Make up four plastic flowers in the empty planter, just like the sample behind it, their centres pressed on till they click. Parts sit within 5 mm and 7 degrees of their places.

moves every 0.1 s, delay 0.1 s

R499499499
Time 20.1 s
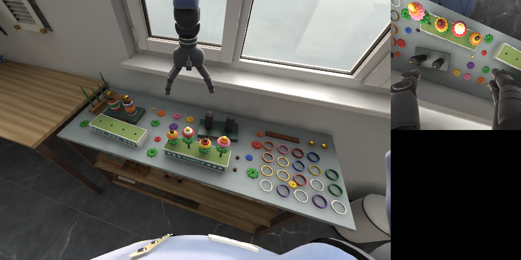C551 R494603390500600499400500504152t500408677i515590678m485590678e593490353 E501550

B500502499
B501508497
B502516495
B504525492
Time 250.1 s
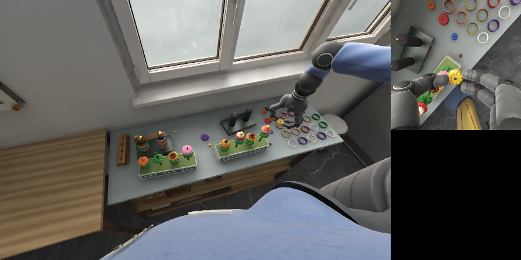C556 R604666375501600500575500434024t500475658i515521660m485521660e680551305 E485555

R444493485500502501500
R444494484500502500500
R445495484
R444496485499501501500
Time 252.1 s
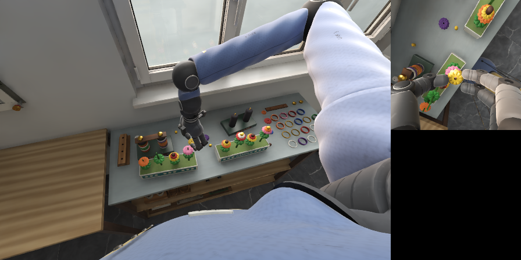C556 R490666346501600500566499425024t500475658i515521660m485521660e583548386 E485555

R446501485e435478509
R447502485500502501500e438486505
R446504485500502500500e441495503
R445505484e437490499
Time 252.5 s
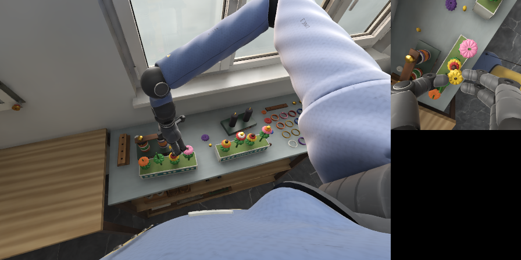C556 R468667341501600500564499423024t500475658i515521660m485521660e554542389 E485555

R445506485e438490496
R446506486e444499494
R447511485e449511493
R448513485
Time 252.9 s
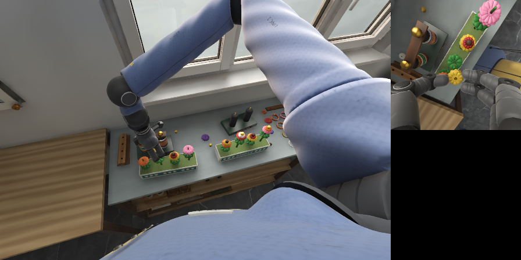C556 R445670335501600500563499423024t500475658i515521660m485521660e527540387 E485555

R452518487
R458522488
R472522492
R486519495
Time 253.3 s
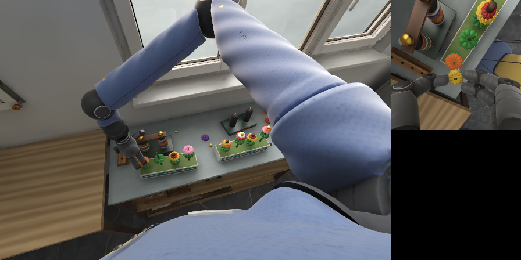C556 R428679331501600499563499423024t500475658i515521660m485521660e511549383 E485555

R496512498
R499504499
hold
hold
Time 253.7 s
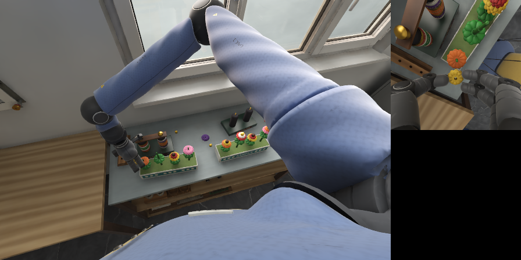C556 R427683331501600500563500423024t500475658i515521660m485521660e509552382 E485555

hold
hold
hold
R499500498
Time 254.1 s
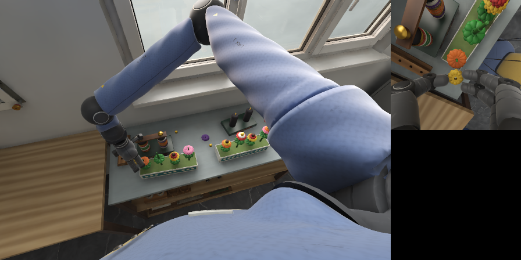C556 R427683331500600500563500423024t500475658i515521660m485521660e509552382 E485555

hold
hold
hold
hold
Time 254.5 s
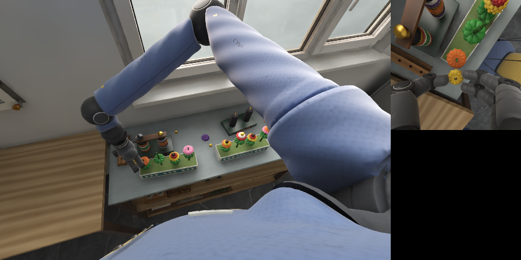C556 R427683331500600500563500423024t500475658i515521660m485521660e509552382 E485555

R500499499
hold
hold
hold
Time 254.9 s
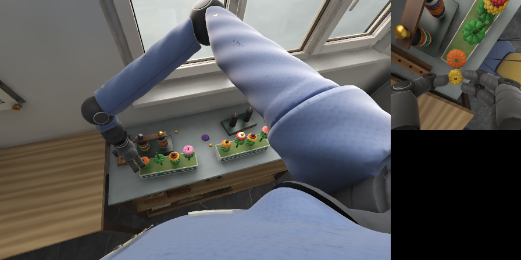C556 R427683331500600500563500423024t500475658i515521660m485521660e509552382 E485555

R506502505
R513504510
R517504513
R514503511
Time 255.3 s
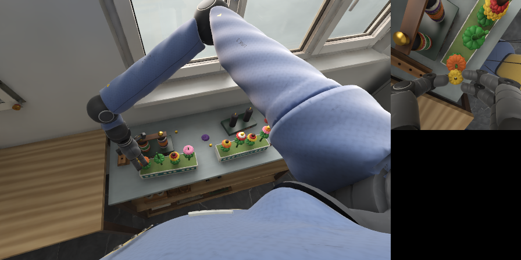C556 R431684334500600500563500423024t500475658i515521660m485521660e515552384 E485555

R508503506
R502503502e503499501
R499503499
R499503499
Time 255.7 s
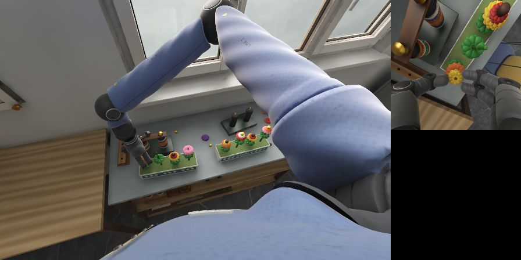C556 R433686336500600500563500423024t500475658i515521660m485521660e516552384 E485555

R499503499
R500502499
hold
hold
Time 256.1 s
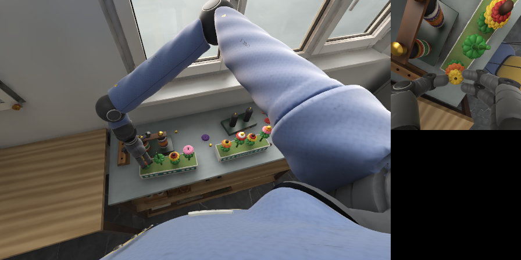C556 R434687336500600500563500423024t500475658i515521660m485521660e516553384 E485555

R499499499
hold
hold
hold
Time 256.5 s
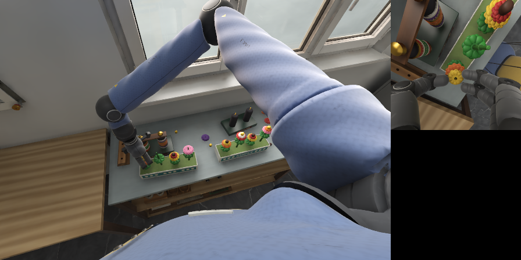C556 R433687336500600500563500423024t500475658i515521660m485521660e516553384 E485555

R499505499
R499509499
R500508498
hold
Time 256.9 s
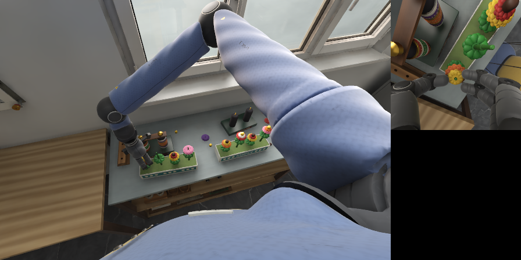C556 R433690336500600500563499423024t500475658i515521660m485521660e516555384 E485555

hold
hold
Rt500502500i500499500m500499500
Rt500499500i500499500m500499500
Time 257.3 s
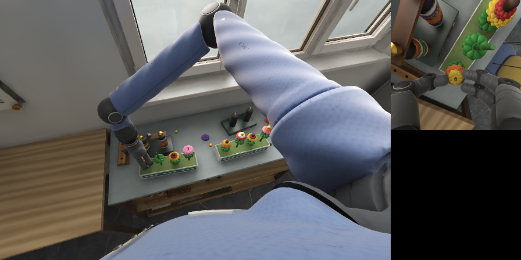C556 R433690336500600500563500423024t500475659i515521660m485521660e516555384 E485555

Rt500498500i500502500m500502500
Rt500497500i500503500m500503500
Rt500494500i500509500m500508500
Rt500496500m500507500
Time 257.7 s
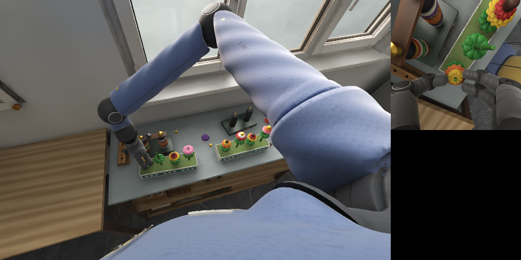C556 R434690336500600500563500423030t500471659i515524660m485524660e516555384 E485555

hold
hold
R499499499
hold
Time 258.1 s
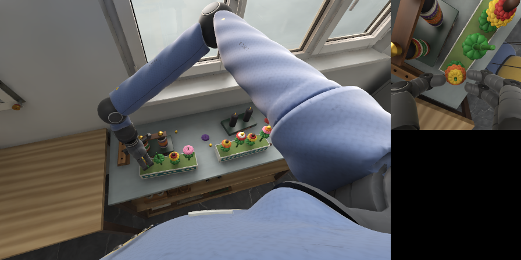C556 R433690336500600500563500423038t500469659i515530660m485529660e516555384 E485555

hold
hold
R500491499
R500482499
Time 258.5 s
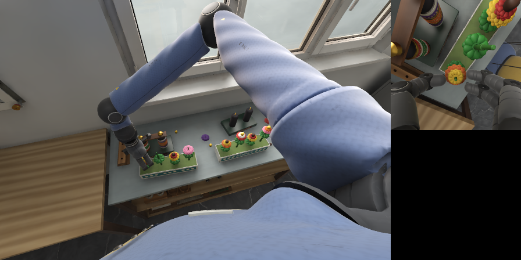C556 R434689336500600500563500423038t500469659i515530660m485529660e516555384 E485555

R499471499
R500464498
R503462500
R510467501500500500500
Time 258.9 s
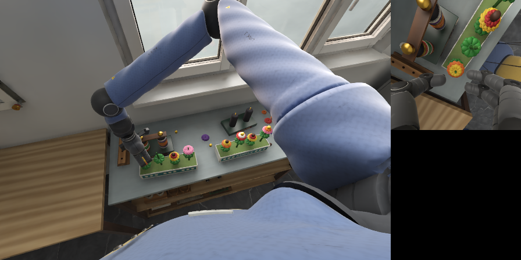C556 R434676336500600500563500423038t500469659i515530660m485529660e519545385 E485555

R523472504e526476505
R537477508
R547484510500501500500
R553491511499502500500
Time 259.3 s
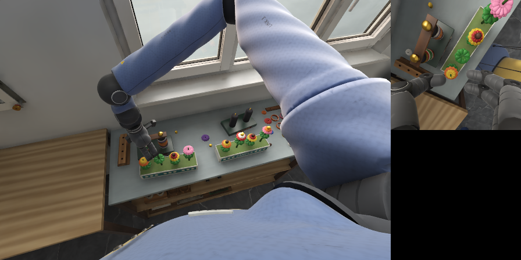C556 R448667340499600500563501422038t500469659i515530660m485529660e534538388 E485555

R554495511499503500500
R553498511e559496502
R553499511e561494500
R553498511500501500500
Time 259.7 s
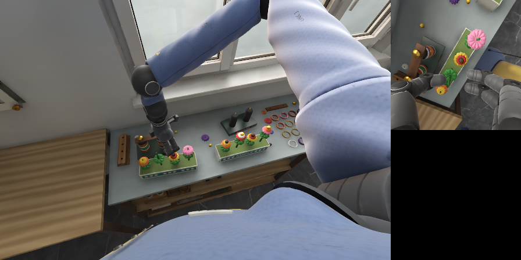C556 R471665344499600500561501421038t500469659i515530660m485529660e559535388 E485555

R553499511500502500500
R555500512500502499500
R554499512500502499500e564499487
R553499511e566496484
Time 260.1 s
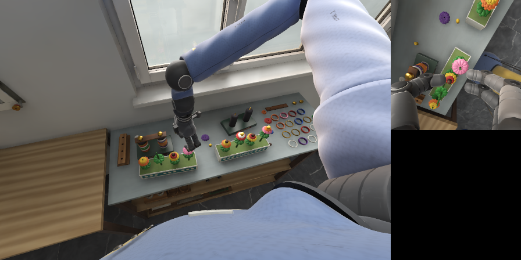C556 R494665349498600499559501419038t500469659i515530660m485529660e586535384 E485555

R552499511500501500500e567499479
R553499511500502500500e568501475
R553499511e567501472
R553498512500501500500
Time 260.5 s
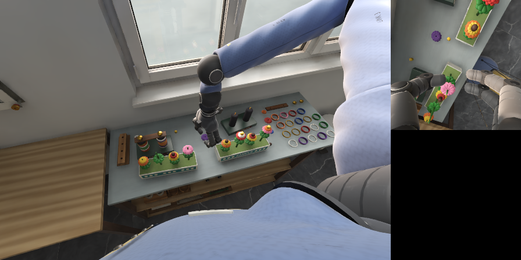C556 R516665354497600499557501418038t500469659i515530660m485529660e614534374 E485555

R553499512500501499500
R554499512500502499500
R553498511500502500500e560503457
R554499511500502500500e558503454
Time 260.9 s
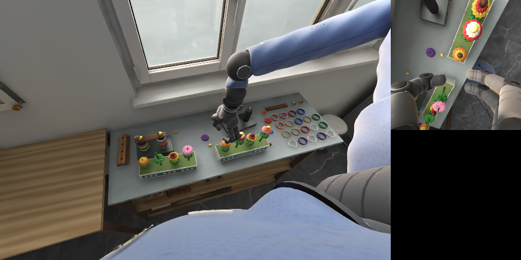C556 R539665359497600498555500417038t500469659i515530660m485529660e639536358 E485555

R554498512e553505453
R554499512500501499500e550509452
R554499512500502499500e545509452
R554499512e542510451
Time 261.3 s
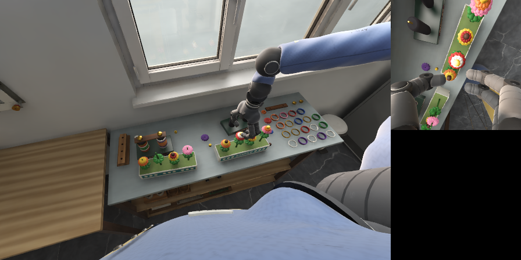C556 R562665364497600498553500416038t500469659i515530660m485529660e659538338 E485555

R553498511500502500500e537511451
R553498511e535511451
R553498511
R554499512500502499500
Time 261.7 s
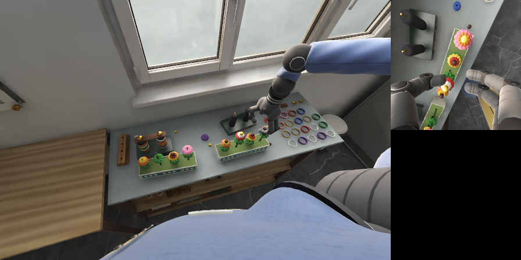C556 R584665369496600498552500415038t500469659i515530660m485529660e673543318 E485555

R554503512
R553507512500502500500
R550516511501502500500
R544524509501502499500
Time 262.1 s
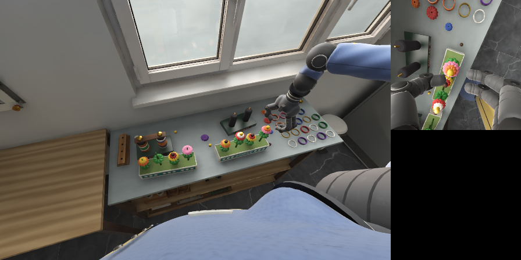C556 R606669374494600497550500413038t500469659i515530660m485529660e681549303 E485555

R535535507
R524543506
R513549503
R504551501
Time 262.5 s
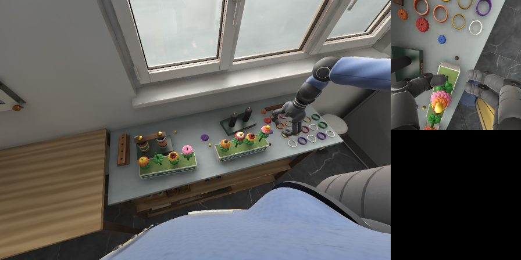C556 R618687377495600497549499413038t500469659i515530660m485529660e680551303 E485555

R500552499
R498549499501500500500e487503528
R498538499e489502522
R498525499e493508512
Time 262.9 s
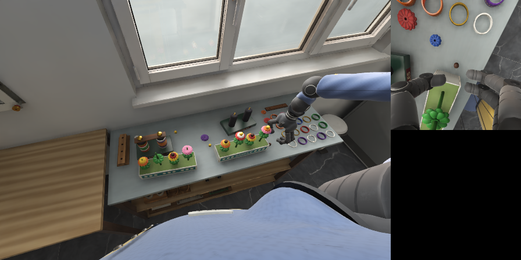C556 R618707377496600497549499413038t500469659i515530660m485529660e676552314 E485555

R499512498e498509503
R498503498e499502502
Re499500502
hold
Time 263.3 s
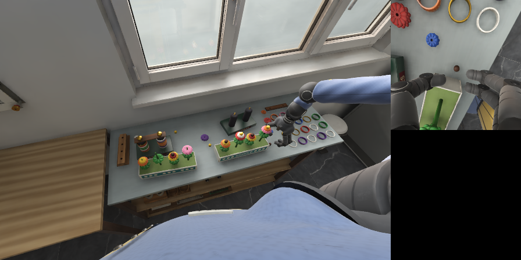C556 R618710377496600497549500413038t500469659i515530660m485529660e675554315 E485555

hold
hold
hold
hold
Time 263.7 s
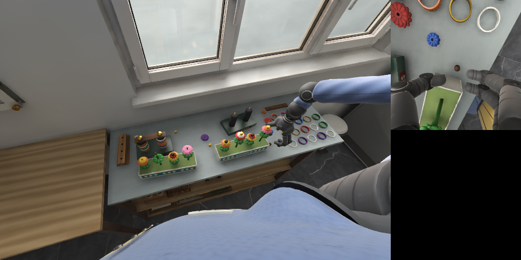C556 R618710377496600497549500413038t500469659i515530660m485529660e675554314 E485555

hold
hold
hold
R500497499
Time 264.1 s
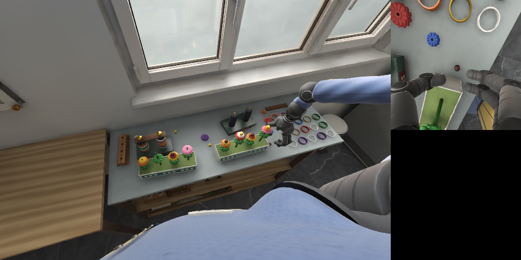C556 R618710377496600497549500413038t500469659i515530660m485529660e675554314 E485555

hold
hold
hold
R499509498t500508500i500495500m500495500
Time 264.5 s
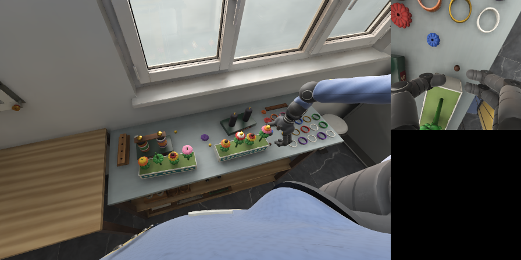C556 R618710377496600497549500413038t500469659i515530660m485529660e675554314 E485555

R498521498e495511508
R498529498t500506500i500495500m500495500
R499529499t500498500i500499500m500499500
R499524499t500502498i500497498m500497498
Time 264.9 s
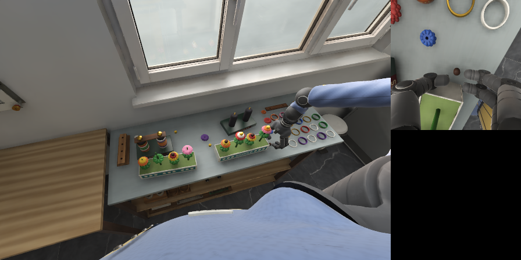C556 R618721376496600497549499413026t500476659i515525660m485524660e672558319 E485555

R499517498t500501500i500497500m500498500e495513506
R499511498t500503499i500496499m500496499e497511503
R500508498t500507497i500492498m500492498e498508502
R500504499t500501500i500499500m500499500
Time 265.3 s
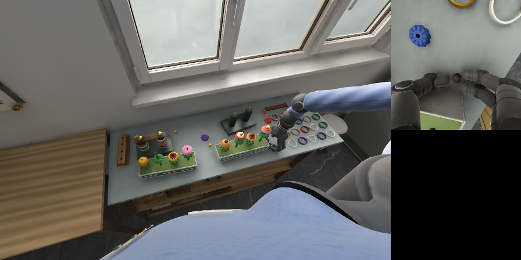C556 R618727376496600497549500413022t500477658i515521659m485521659e671562321 E485555

Rt500498501i500502501m500502501
Rt500496502i500505503
Ri500505503
Ri500505503m500502501
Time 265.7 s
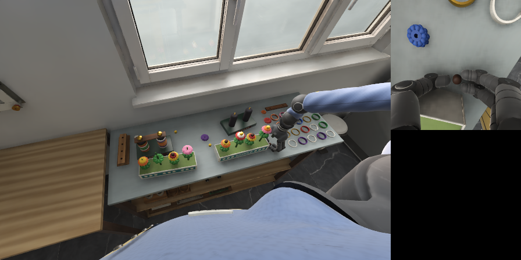C556 R618728376496600497549500413020t500478658i515519658m485521659e671562321 E485555

Rt500498502i500505504
Ri500506504
Rt500498502
Rt500504501i500500503m500497501
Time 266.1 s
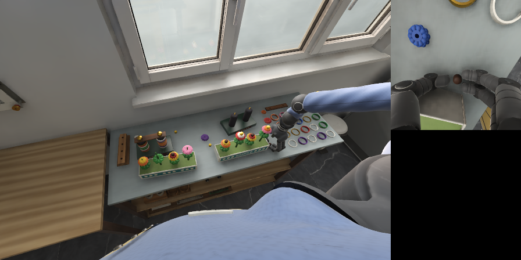C556 R618727376496600498549500413021t500477658i515520659m485522660e671562321 E485555

Rt500505500i500497501m500495500
R500500499i500496501
Rt500504500i500496501m500495500
Ri500496501m500495500
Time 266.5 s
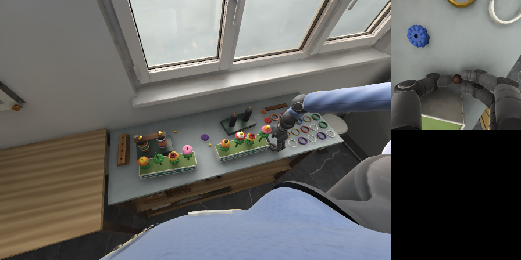C556 R618727376496600497549500413012t500482658i515517659m485517660e671562321 E485555

Rt500503500i500496501m500495500
Rt500503500i500496501m500495500
Rt500498500i500496501m500499500
Rt500500499i500501500m500499499
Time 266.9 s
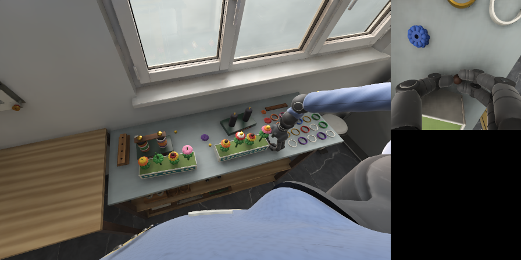C556 R618727376496600497549500413007t500484659i515514659m485513661e671562321 E485555

Rt500501499i500501500
hold
Rt500503500i500500501m500498500
hold
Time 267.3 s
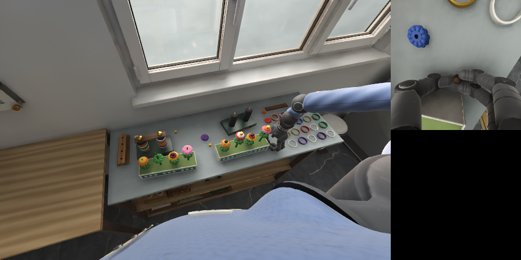C556 R618727376496600497549500413007t500484658i515514659m485513660e671562321 E485555

hold
hold
hold
hold
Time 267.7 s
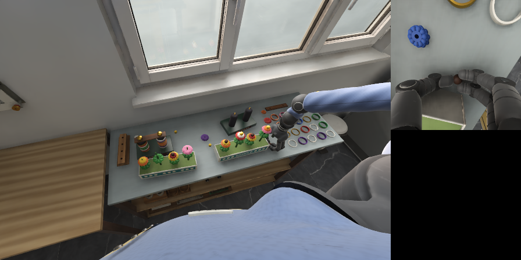C556 R618727376496600497549500413007t500484658i515514659m485513660e671562321 E485555

hold
R499492499
R499482499
R499469499i500498499m500498498
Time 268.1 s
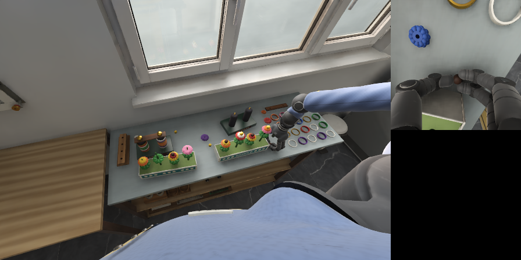C556 R618726376496600497549500413007t500484659i515514660m485513661e671562320 E485555

R500460498t500501499i500498499
R499451498
R499444499m500498499
R499441499t500502499
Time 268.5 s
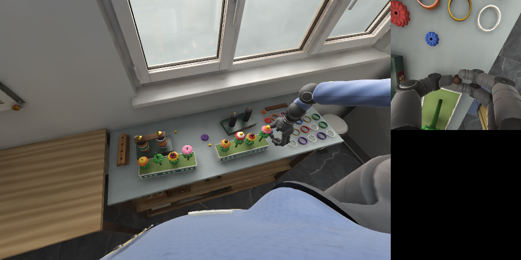C556 R618705376496600498549501413007t500484658i515514659m485513660e678556309 E485555

R498440499
R494441498
R489442497
R479446494
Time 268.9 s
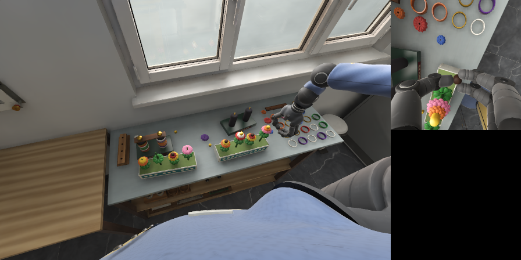C556 R616681376495600498549501413007t500484658i515514659m485513660e682552300 E485555

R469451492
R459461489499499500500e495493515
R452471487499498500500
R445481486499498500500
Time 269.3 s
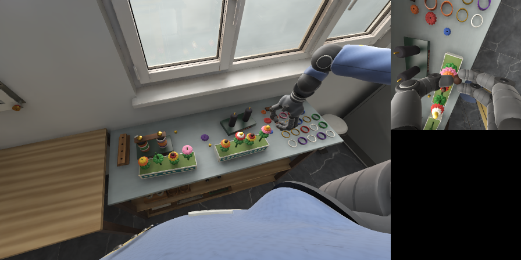C556 R601666372496600498550501413007t500484658i515514659m485513660e680551304 E485555

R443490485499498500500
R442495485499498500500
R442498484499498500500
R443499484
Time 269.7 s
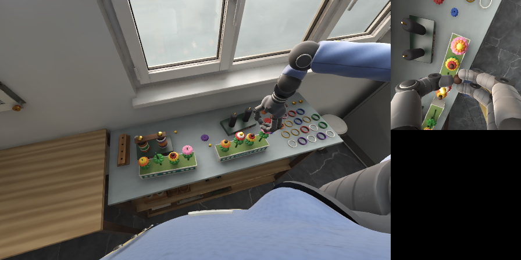C556 R577663367496600498552500415006t500484658i515514659m485512660e672550321 E485555

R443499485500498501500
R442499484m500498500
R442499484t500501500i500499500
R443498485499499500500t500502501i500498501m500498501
